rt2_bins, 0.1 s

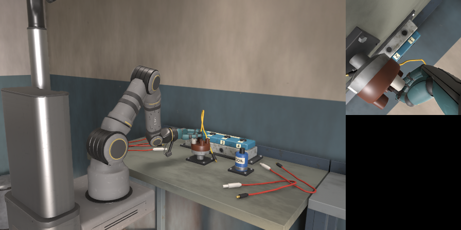R 568 -1 119, 50 -86 -4, 86 50 10, 6, tips 9 30 104, 17 48 105, 5 50 105. Base. Camera -480 -706 463, 76 62 -19, 64 -77 1

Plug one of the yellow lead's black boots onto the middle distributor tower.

0 128 128 130 128 128 128 255 128 128 128 128 128 128 128 128 128 128 128 128
